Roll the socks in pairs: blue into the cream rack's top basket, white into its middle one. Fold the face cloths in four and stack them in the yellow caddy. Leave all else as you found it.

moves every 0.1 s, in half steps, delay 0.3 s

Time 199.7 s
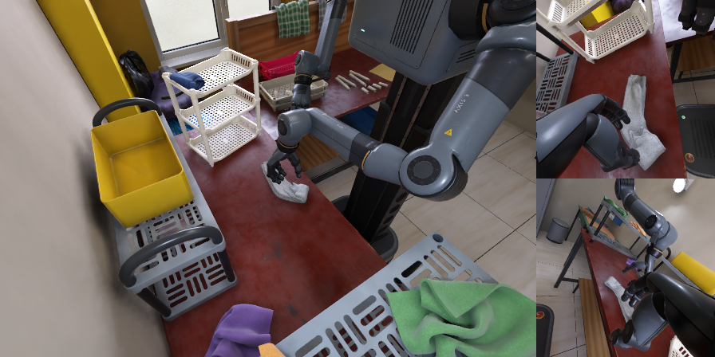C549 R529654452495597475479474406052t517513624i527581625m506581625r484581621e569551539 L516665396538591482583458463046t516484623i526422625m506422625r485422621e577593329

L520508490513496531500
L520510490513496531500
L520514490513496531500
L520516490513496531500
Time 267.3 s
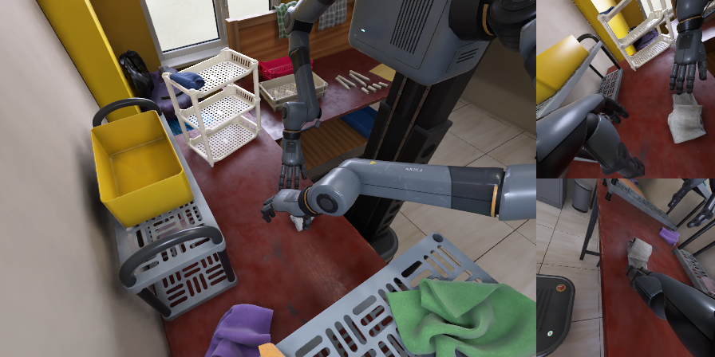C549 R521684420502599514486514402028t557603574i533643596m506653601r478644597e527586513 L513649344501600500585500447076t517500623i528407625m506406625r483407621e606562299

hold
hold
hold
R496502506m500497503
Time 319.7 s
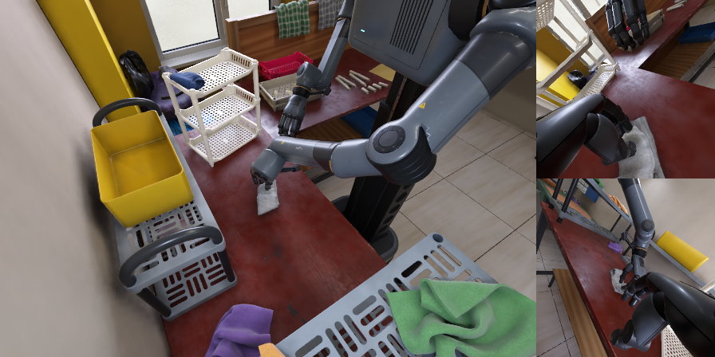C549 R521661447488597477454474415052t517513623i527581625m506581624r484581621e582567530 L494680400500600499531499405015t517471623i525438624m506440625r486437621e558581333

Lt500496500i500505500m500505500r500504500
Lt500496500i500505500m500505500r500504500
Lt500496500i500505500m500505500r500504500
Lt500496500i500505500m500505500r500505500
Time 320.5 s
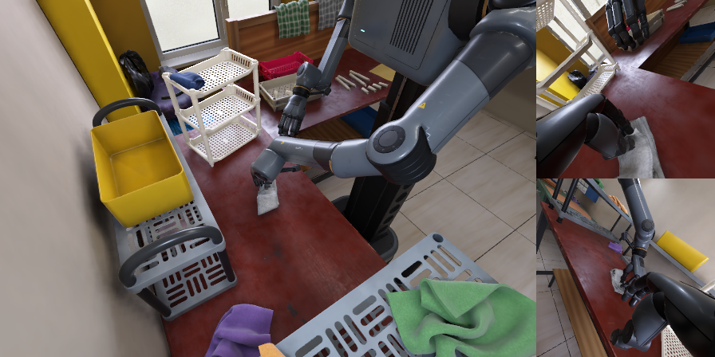C549 R521661447488597477454474415052t517513623i527581625m506581624r484581621e582567530 L494680400500600499531499405000t517465624i524447625m506450626r487447621e558581333

Lt502484494i499509496m500506496
Lt502483494i499510496m500507496
Lm500506497
L499500498
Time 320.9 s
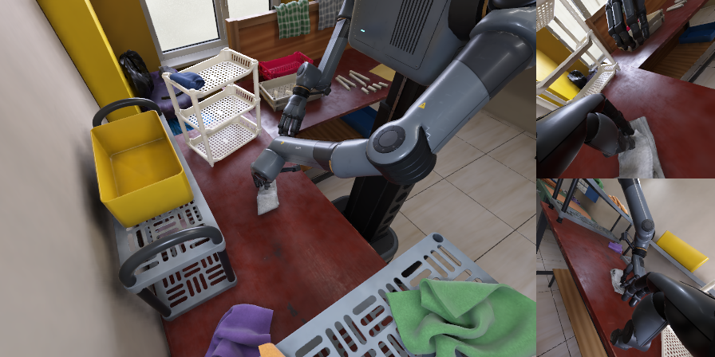C549 R521661447488597477454474415052t517513623i527581625m506581624r484581621e582567530 L494680400500600499531499405000t517465625i524449625m506450626r487452621e558581333

hold
L501500497
hold
hold
L501500497
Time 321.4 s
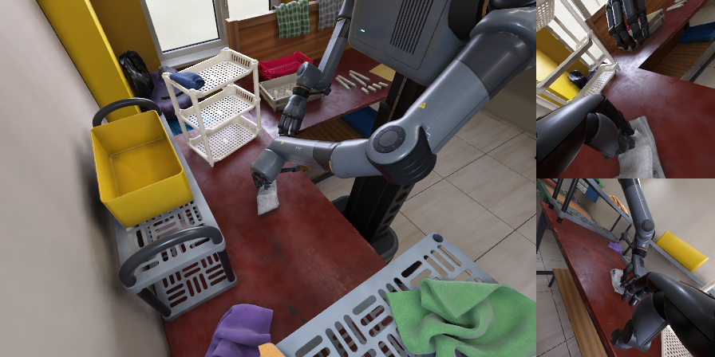C549 R521661447488597477454474415052t517513623i527581625m506581624r484581621e582567530 L494680400500600499531499405000t517464624i524449625m506450626r487453621e558581333

hold
hold
L501500497
hold
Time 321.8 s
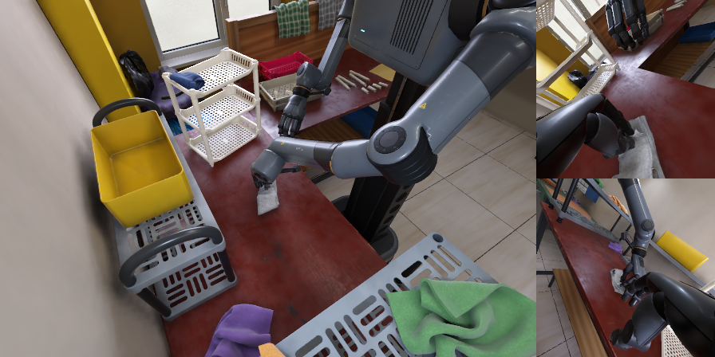C549 R521661447488597477454474415052t517513623i527581625m506581624r484581621e582567530 L495680399500600499531499405000t517464624i524449625m506450626r487453621e558581333

hold
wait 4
L501490497503500501500
L501480497503498501500
L501468493504496500500
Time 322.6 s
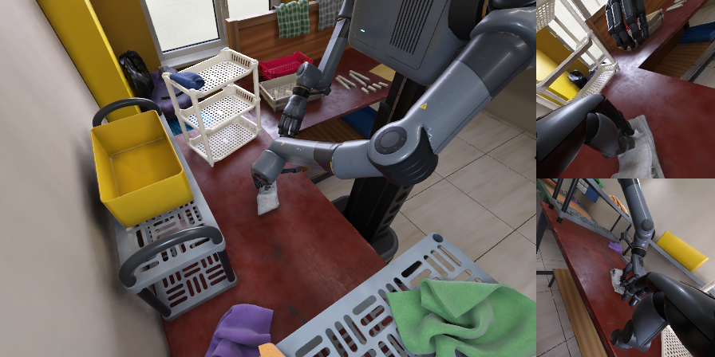C549 R521661447488597477454474415052t517513623i527581625m506581624r484581621e582567530 L495680399500600499531499405000t517464624i524449625m506450626r487453621e558581333

L503460487505494502500e508478467
L505460482505494502500e513476462
L505462479508494503500e517480463
L505464475508492503500
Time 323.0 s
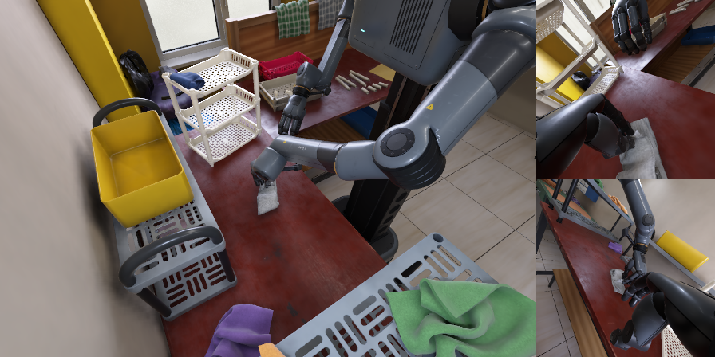C549 R521661447488597477454474415052t517513623i527581625m506581624r484581621e582567530 L495675398500600502533502406000t516464624i524449625m506450626r487453621e559580329

L506468472507492501500
L507476474505494502500
L505484479504496503500
L502492490503498501500
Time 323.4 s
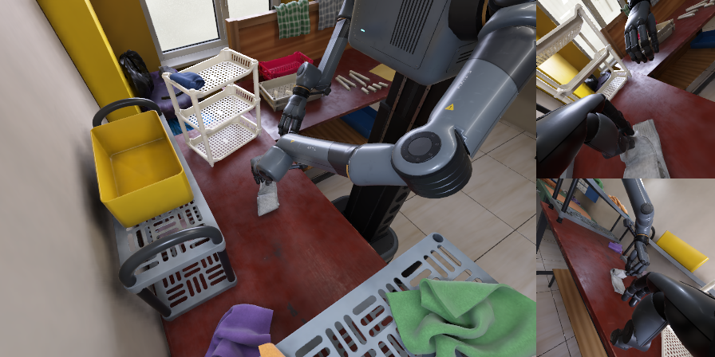C549 R521661447488597477454474415052t517513623i527581625m506581624r484581621e582567530 L496667393497600507538507408000t516464624i524449625m506450626r487453621e563575321

hold
hold
hold
hold
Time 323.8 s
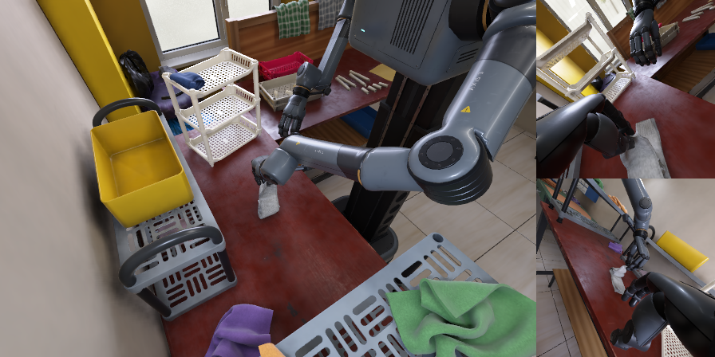C549 R521661447488597477455474415052t517513623i527581625m506581624r484581621e582567530 L497664390496599510540510409000t516464624i524449625m506450626r487453621e567573316

hold
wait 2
L502494490497496499500
L505486479496490497500
L509480469495486498500
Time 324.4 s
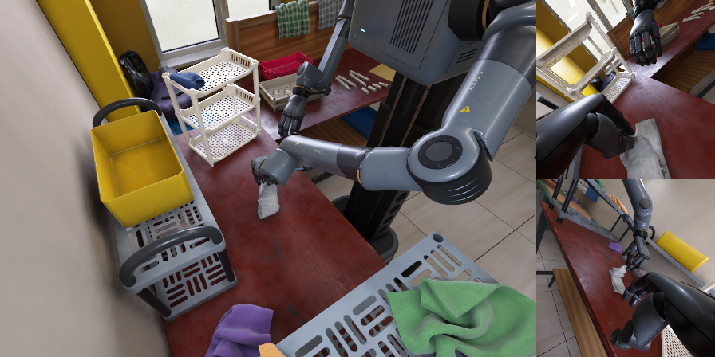C549 R521661447488597477454474415052t517513623i527581625m506581624r484581621e582567530 L497664390496599510540510409000t516464624i524449625m506450626r487453621e567573316

L512476461495482498500
L515478454494478496500
L516484452491478495500
L516492452490478494500
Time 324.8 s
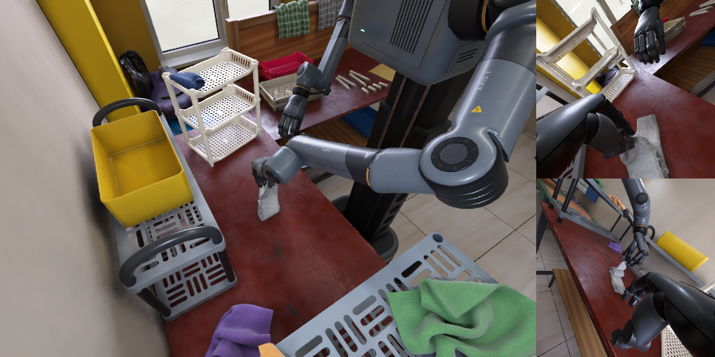C549 R521661447488597477454474415052t517513623i527581625m506581624r484581621e582567530 L498661385497600506547507412000t516464624i524449625m506450626r487453621e570571313

L517498454490478494500
L523506455492478493500
L526512458492478493500
L530518461491478491500
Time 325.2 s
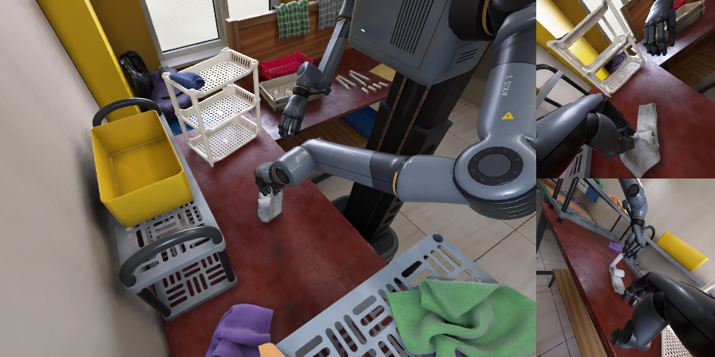C549 R521661447488597477455474415052t517513623i527581625m506581624r484581621e582567530 L502657374500600500561500421000t516464624i524449625m506450626r487453621e579570308

L531520464491480491500
L532524466492484493500
L532526466492486493500
L531528467495490494500
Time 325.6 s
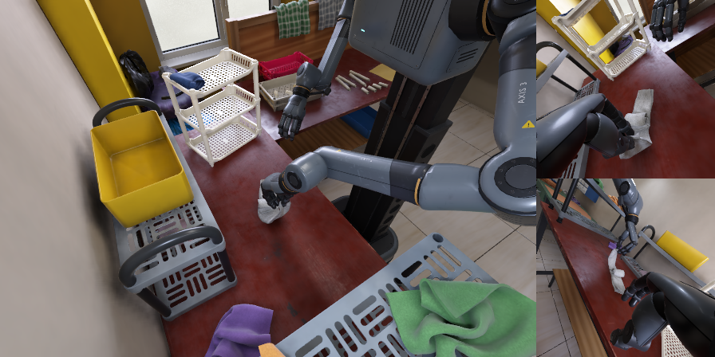C549 R521661447488597477454474415052t517513623i527581625m506581624r484581621e582567530 L509661364508599494574490434000t516464624i524449625m506450626r487453621e589573305

L530532470495492494500
L529536472496492496500
L527538473496494496500
L526540476497496495500
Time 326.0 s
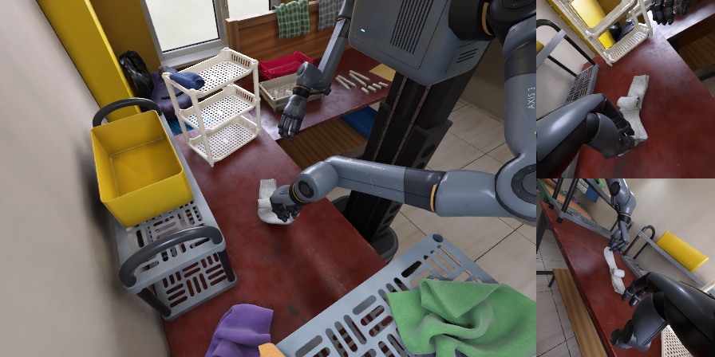C549 R521661447488597477455474415052t517513623i527581625m506581624r484581621e582567530 L516667357513599490579483441000t516464624i524449625m506450626r487453621e595574305

L523540480498496496500
L520534486
L515524490497498499500
L506512495
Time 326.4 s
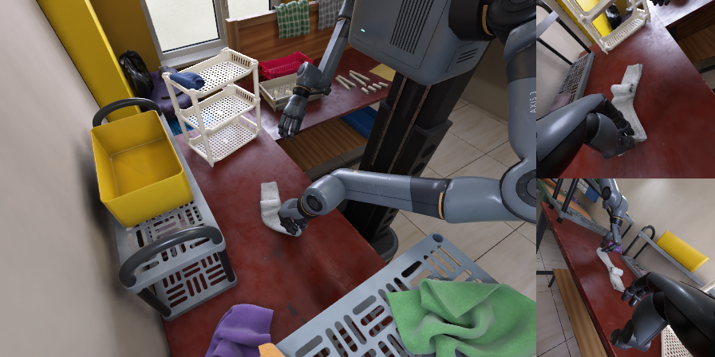C549 R521661447488597477454474415052t517513623i527581625m506581624r484581621e582567530 L522676352517598489580480444000t516464624i524450625m506450626r487453621e598576306

hold
L500500500
hold
hold
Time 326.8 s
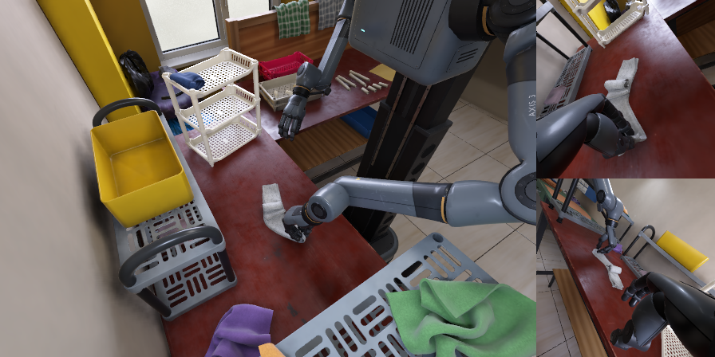C549 R521661447488597477454474415052t517513623i527581625m506581624r484581621e582567530 L524679351518598488581479445000t516464624i524450625m506450626r487453621e599578307

L496496504497500495500
L490490507492500488500e467492501
L483486511488498479500
L478486515483498475500
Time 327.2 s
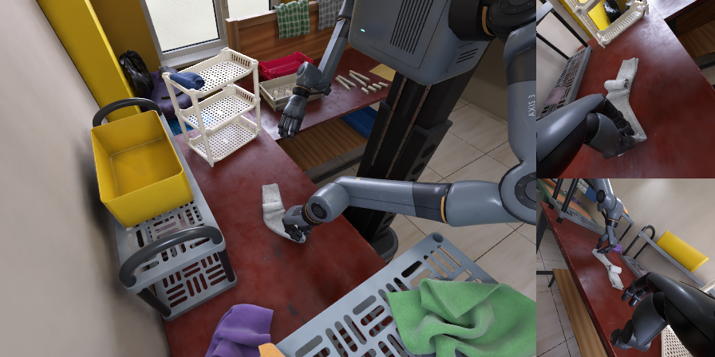C549 R521661447488597477455474415052t517513623i527581625m506581624r484581621e582567530 L523679351519597487581477445000t516464624i524450625m506450626r487453621e598578307

L476492519482498473500
L476496519482498473500
L474500520481498471500
L472502520482498473500
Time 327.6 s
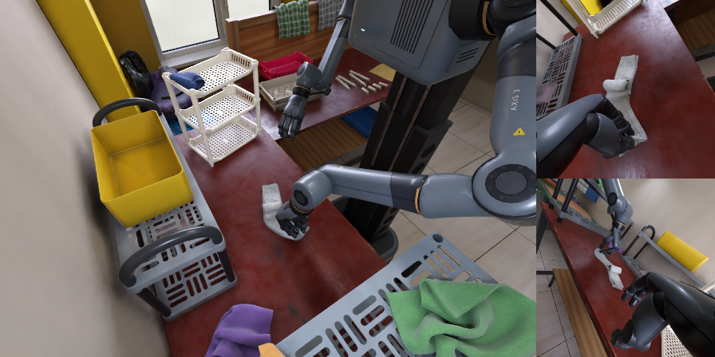C549 R521661447488597477454474415052t517513623i527581625m506581624r484581621e582567530 L520676353533592478577461449000t516464624i524450625m506450626r487453621e589577308

L471502523484500477500
L471504523486500480500
L475508521490500485500
L478514520493500490500
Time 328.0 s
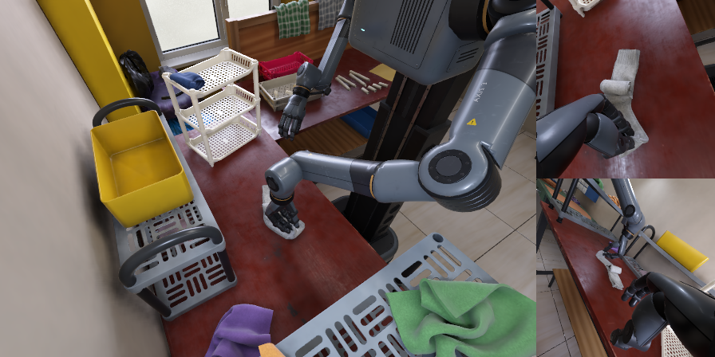C549 R521661447488597477454474415052t517513623i527581625m506581624r484581621e582567530 L515676357553578467566438458000t516464624i524450625m506450626r487453621e570579319

L482514513
L487512509
L495506503500500500500
hold
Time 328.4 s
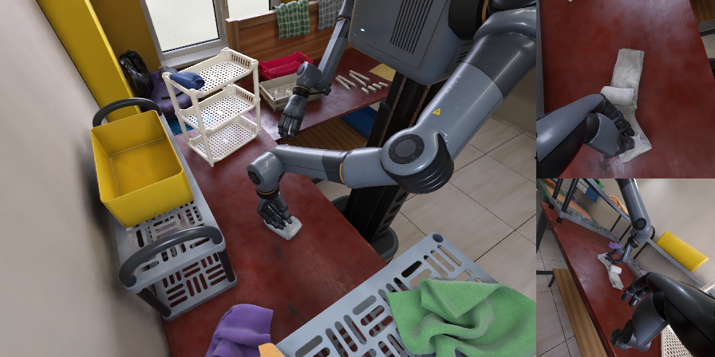C549 R521661447488597477454474415052t517513623i527581625m506581624r484581621e582567530 L510678361559572463560430462000t516464624i524450625m506450626r487453621e562581329

L500500500
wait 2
Le516520505
Le532540515
Le538550523
